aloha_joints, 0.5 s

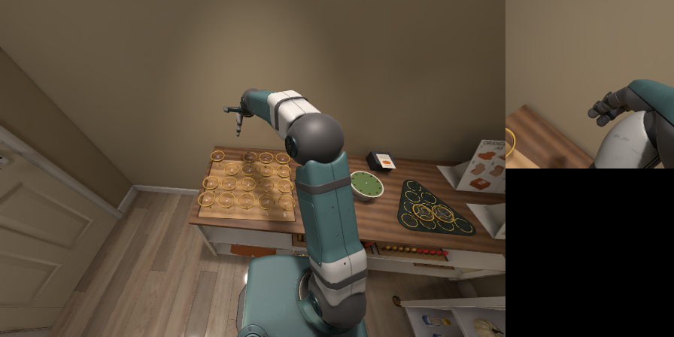R joints -25 34 77 28 22, 681 316 361, -2 24 -97, 99 13 1, 92, tips 15 -7 124, 21 100 125, 4 100 126. Torso joints 671. Base. Camera 16 181 858, 63 6 -77, 10 -100 0
[-0.433, 0.599, 1.349, 0.496, 0.388, 0.96, 0.015, -0.007, 0.124, 0.021, 0.100, 0.125, 0.004, 0.100, 0.126, 0.671, 0.000, 0.000, 0.000]

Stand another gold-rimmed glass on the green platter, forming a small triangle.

[-0.547, 0.908, 0.971, 0.552, 0.468, 0.96, 0.015, -0.007, 0.124, 0.021, 0.100, 0.125, 0.004, 0.101, 0.125, 0.671, 0.000, 0.000, 0.000]
